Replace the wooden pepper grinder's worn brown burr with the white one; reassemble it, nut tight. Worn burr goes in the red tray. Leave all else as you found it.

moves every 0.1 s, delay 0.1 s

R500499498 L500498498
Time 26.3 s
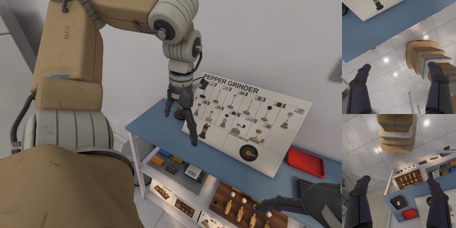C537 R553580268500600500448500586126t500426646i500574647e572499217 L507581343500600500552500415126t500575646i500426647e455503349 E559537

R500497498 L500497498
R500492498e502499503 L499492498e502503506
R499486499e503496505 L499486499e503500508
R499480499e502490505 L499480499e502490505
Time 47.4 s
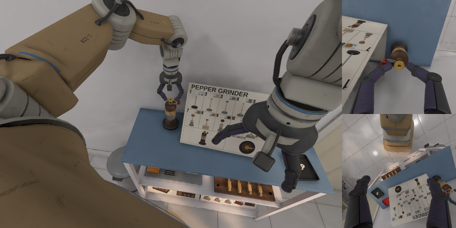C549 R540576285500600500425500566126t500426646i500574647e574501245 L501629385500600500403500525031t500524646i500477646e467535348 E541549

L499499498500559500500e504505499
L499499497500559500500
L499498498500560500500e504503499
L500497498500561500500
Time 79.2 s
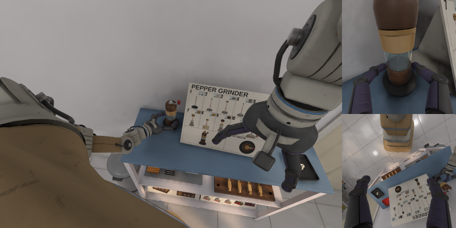C549 R540575285500600500425500566126t500426646i500574647e575500245 L500664385570525566569500427056t500536646i500463646e432600310 E541549

Lt500501500i500505500
L500498499t500495499i500508499
Lt500482495i500525493
Lt500470490i500539485
Lt500468489i500543482
Lt500468489i500544481
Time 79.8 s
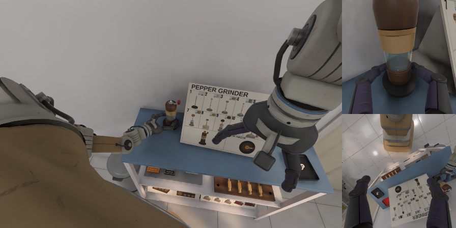C549 R540575285500600500425500566126t500426646i500574647e575500245 L500664385570525566569500427049t500533645i500467646e432600310 E541549

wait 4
L499498500
hold
hold
L499490499
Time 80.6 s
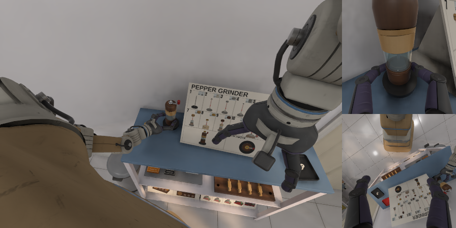C549 R540575285500600500425500566126t500426646i500574647e574500245 L500664385570525566569500427048t500532645i500468646e432600310 E541549

L499480499
L500468499
L500459499e469478513
L499450499500500500500e467472516
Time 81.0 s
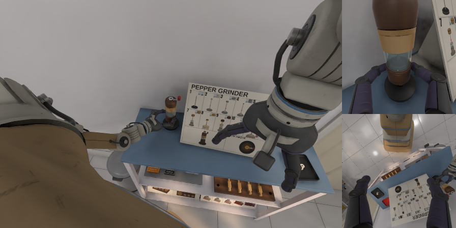C549 R540575285500600500425500566126t500426646i500574647e575500245 L500654385570526566569500427048t500532645i500468646e421595313 E541549

L500444499e468469516
L500445498e473470514
L500448498e478471514
L500459498
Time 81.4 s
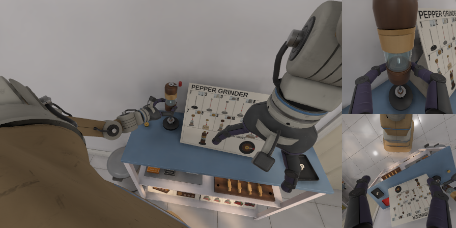C549 R540576285500600500425500566126t500426646i500574647e575500245 L500633385570527567569500428048t500532645i500468646e410582319 E541549

L500467497
L500478491
L500485484
L502493477
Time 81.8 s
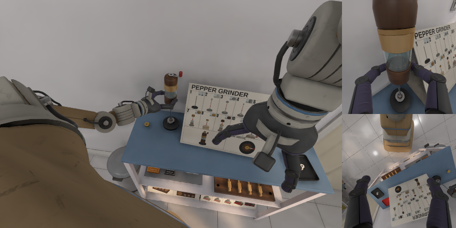C549 R540576285500600500425500566126t500426646i500574647e575500245 L500623382570526566569500427048t500532645i500468646e405576320 E541549

L505501470
L510511463
L513519460
L517527459
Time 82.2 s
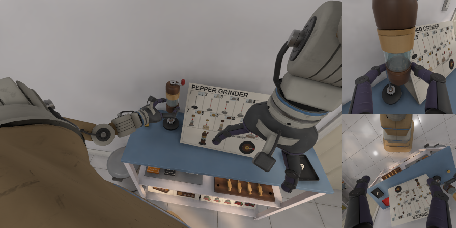C549 R540576285500600500425500566126t500426646i500574647e575500245 L504628368570526566569500427048t500532645i500468646e406583314 E541549

L519532459
L521535462e524532473
L521537464e527529475
L522539465
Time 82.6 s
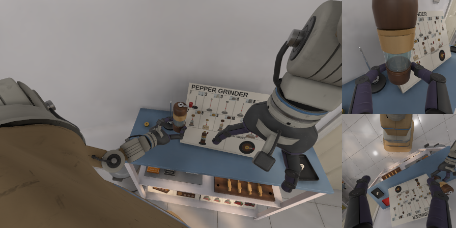C549 R540576286500600500425500566126t500426646i500574647e575500245 L512643352570526566569500427048t500532645i500468646e416597302 E541549

L521539468
L521538471
L519535475
L515531480
